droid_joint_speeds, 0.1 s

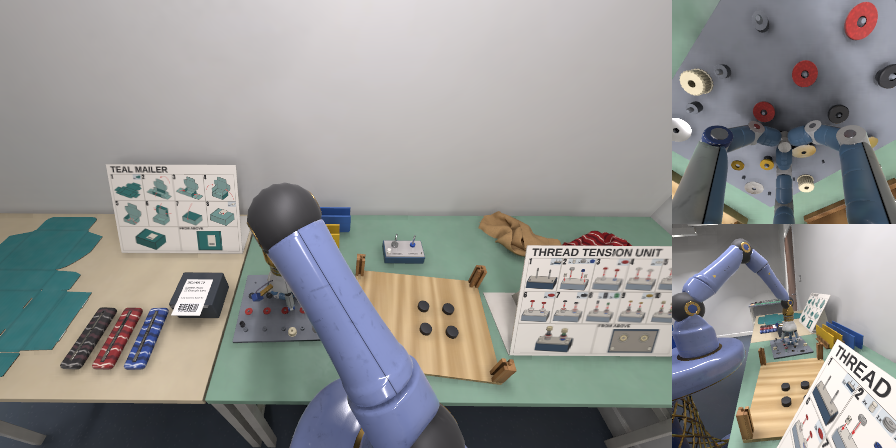R joints -23 48 -13 101 16 34 1, 517 110 18, -1 -1 -100, 100 0 -1, 9, tips 0 -12 132, 12 7 132, -10 6 132. Torso joints 580. Base. Camera 19 126 788, 69 -22 -69, -31 -95 0

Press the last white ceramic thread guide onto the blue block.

[-0.05, -0.22, -0.11, 0.09, 0.01, 0.15, -0.06, 1.00, 0.000, 0.000, 0.000, 0.000, 0.000, 0.000, 0.000, 0.000, 0.000, 0.000, 0.000, 0.000, 0.00]
